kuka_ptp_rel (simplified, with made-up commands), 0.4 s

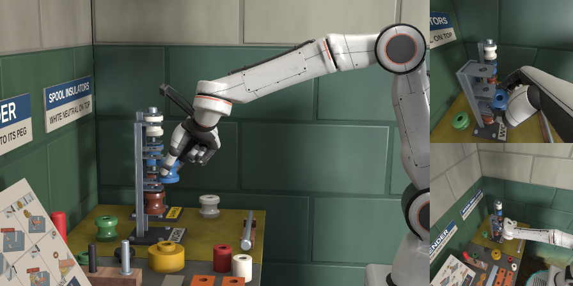R joints 2 8 104 -70 60 116, 690 -165 197, 53 -6 -85, -7 -100 3, 44, tips 21 35 176, 33 102 178, 9 100 178, -15 61 79, -31 59 72. Torso joints 438. Base. Camera 311 1323 570, 17 -97 -20, -99 -17 0

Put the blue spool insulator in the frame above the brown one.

PTP_REL {A1 0.04, A2 0.64, A3 -0.79, A4 0.08, A5 0.08, A6 -0.21}
GRIP(29.3)
SET_middle({middle_x -0.4, middle_y -0.7, middle_z -0.9})
